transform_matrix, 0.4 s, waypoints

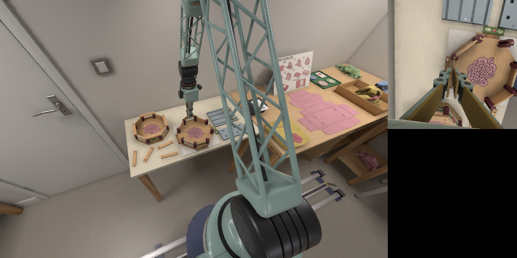R 715 -41 97, 0 0 -100, -100 0 0, 5. Camera 51 183 807, 59 -23 -78, -36 -93 0
matrix: 0.002 -1.000 0.000 0.715 -1.000 -0.002 -0.001 -0.041 0.001 0.000 -1.000 0.097; gripper: 0.005

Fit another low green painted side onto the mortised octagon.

matrix: 0.002 -1.000 0.000 0.715 -1.000 -0.002 0.000 -0.042 0.000 0.000 -1.000 0.094; gripper: 0.000
